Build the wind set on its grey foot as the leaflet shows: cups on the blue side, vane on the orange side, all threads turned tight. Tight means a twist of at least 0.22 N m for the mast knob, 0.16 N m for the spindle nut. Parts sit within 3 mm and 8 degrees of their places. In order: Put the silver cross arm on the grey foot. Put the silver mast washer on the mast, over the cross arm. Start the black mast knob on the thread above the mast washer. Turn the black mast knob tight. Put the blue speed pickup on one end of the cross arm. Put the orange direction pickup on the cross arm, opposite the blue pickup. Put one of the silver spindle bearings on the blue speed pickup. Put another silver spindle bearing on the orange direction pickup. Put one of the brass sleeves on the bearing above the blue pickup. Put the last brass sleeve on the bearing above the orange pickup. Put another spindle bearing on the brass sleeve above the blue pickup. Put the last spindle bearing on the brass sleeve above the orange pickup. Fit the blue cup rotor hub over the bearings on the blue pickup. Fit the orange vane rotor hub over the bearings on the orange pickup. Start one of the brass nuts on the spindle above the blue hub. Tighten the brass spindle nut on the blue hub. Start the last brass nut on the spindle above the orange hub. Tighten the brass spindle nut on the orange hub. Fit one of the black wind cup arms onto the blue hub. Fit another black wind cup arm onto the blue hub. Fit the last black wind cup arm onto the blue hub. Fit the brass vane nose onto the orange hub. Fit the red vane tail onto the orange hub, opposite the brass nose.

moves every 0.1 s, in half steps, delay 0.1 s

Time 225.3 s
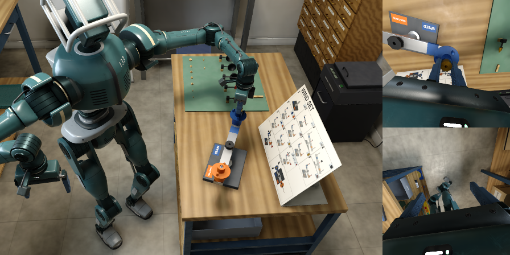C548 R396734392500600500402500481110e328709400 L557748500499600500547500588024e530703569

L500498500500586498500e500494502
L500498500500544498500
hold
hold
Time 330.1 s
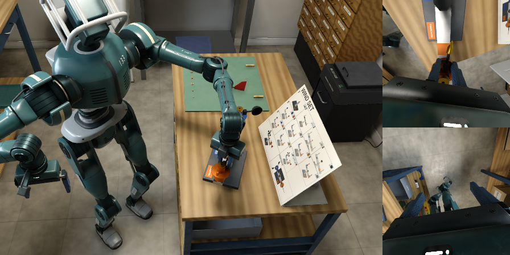C548 R396734392500600500402500481110e327707401 L537754435500600500585500448025e529703510

hold
L498480500
L500458502
L501438510500502500500
Re500498500 L502434524500504500503e510464521
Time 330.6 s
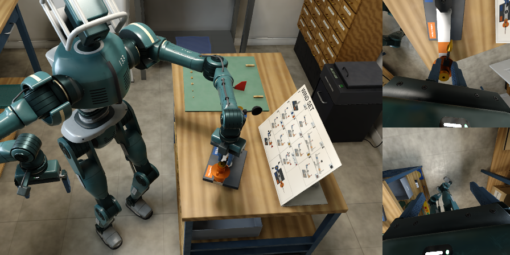C548 R396734392500600500402500481110e327707401 L537747436500600500585500447025e529700510

L506454557500510500500
L509482589500518500500
L511498610498522502500
L513500614498522502500
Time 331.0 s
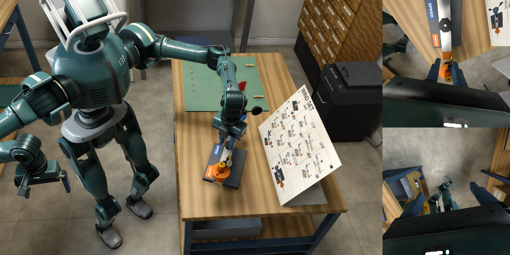C548 R396734392500600500402500481110e327707401 L539740452500600499579499438028e534698526

L513500614500522500500
L511500612502524500500e503498609
L511500614502524502500
L513500614500522502500
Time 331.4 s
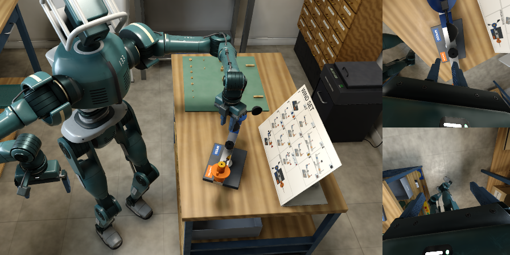C548 R396734392500600500402500481110e327707401 L541740475499600499567499426028e535699550

L513502614500522502500
L513500614502522500500
L511498614502522500500
L511500614502522500500
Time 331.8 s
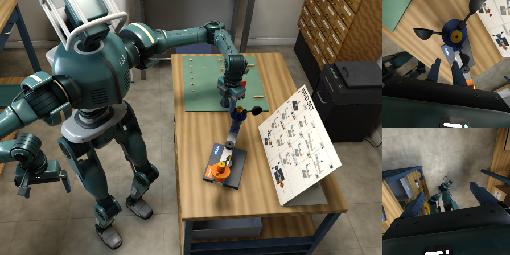C548 R396734392500600500402500481110e327707401 L544740499499600498555499416028e529699572

L513502614500522502500
L513504612500522502500
L511514612502522500500
L511524610502522500500
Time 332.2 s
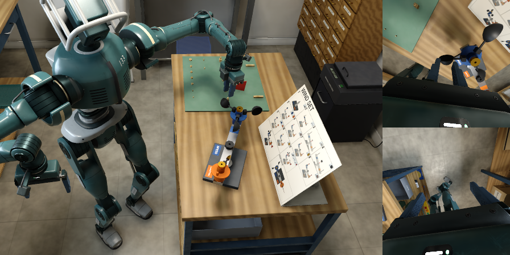C548 R396734392500600500402500481110e327707401 L546741523497600498541499409028e517698591

L512540604502520500500
L512552600500518502500
L511560596500516502500
L511562594500516500500e446492541
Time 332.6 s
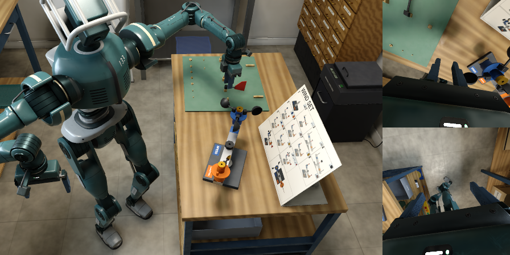C548 R396734392500600500402500481110e327707401 L548751544496600498528499404028e504696603

L511564594502516500500e453494531
L511564592502516500500e461496524
L509566591502516500500e466492519
L509564591500516500500
